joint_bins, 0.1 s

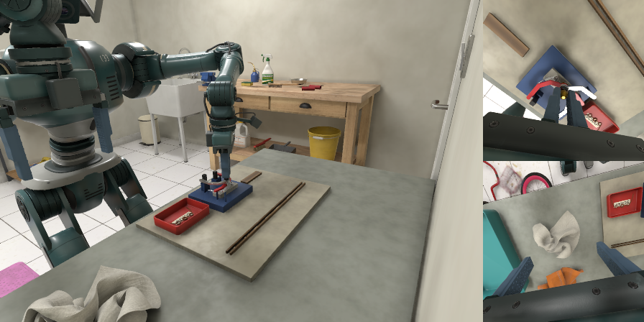R joints 115 48 -101 94 -73 97 -135, 476 -250 266, 0 0 -100, 0 100 0, 110. L joints 98 33 -108 96 -85 76 93, 472 132 93, 0 0 -100, 51 -86 -1, 12. Torso joints 386. Base. Camera 922 -444 413, -53 77 -37, 83 56 -3

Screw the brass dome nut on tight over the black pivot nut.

128 128 128 128 128 128 128 255 127 129 130 129 127 129 84 17 128 128 128 128
